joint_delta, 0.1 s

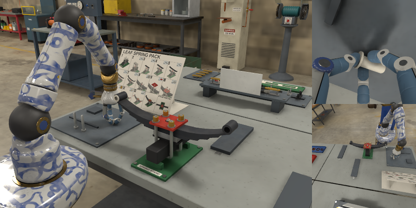R joints -11 33 8 104 -7 44 21, 499 133 887, -1 0 -100, 100 2 -1, 13, tips 0 -12 145, 14 7 146, -13 6 147. Torso joints 528. Base. Camera -306 -750 1441, 73 57 -38, 61 -79 -2

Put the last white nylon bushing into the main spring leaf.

R500497501499501504499487t500505498i487496494m513494494
